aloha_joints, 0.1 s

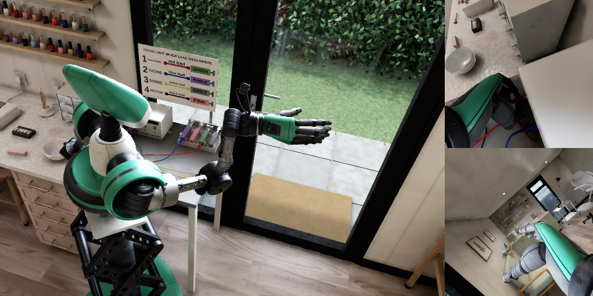R joints 73 -6 16 118 -33 -82 59, 486 -396 705, 100 0 -5, 1 -98 22, 96, tips 15 -12 123, 21 106 124, 4 106 125, -13 107 122, -28 104 102. L joints -26 22 48 110 13 -93 112, 201 622 35, 43 3 -90, 71 -63 31, 0, tips 17 -36 106, 19 -57 107, 6 -45 62, -10 -44 56, -22 -42 51. Torso joints 331. Base. Camera -165 -1000 1294, 40 65 -65, 88 -48 6
[-0.447, 0.386, 0.837, 1.918, 0.228, -1.625, 1.947, 0.00, 0.017, -0.036, 0.106, 0.019, -0.057, 0.107, 0.006, -0.045, 0.062, -0.010, -0.044, 0.056, -0.022, -0.042, 0.051, 1.282, -0.108, 0.287, 2.067, -0.571, -1.424, 1.027, 1.00, 0.015, -0.012, 0.123, 0.021, 0.106, 0.124, 0.004, 0.106, 0.125, -0.013, 0.107, 0.122, -0.028, 0.104, 0.102, 0.331, 0.000, 0.000, 0.000]

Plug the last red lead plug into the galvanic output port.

[-0.445, 0.389, 0.836, 1.914, 0.229, -1.623, 1.947, 0.00, 0.022, -0.057, 0.093, 0.023, -0.038, 0.092, 0.006, -0.046, 0.062, -0.010, -0.044, 0.056, -0.022, -0.042, 0.051, 1.282, -0.109, 0.285, 2.066, -0.573, -1.424, 1.028, 1.00, 0.015, -0.012, 0.123, 0.021, 0.106, 0.124, 0.004, 0.106, 0.125, -0.013, 0.107, 0.122, -0.028, 0.104, 0.102, 0.331, 0.000, 0.000, 0.000]
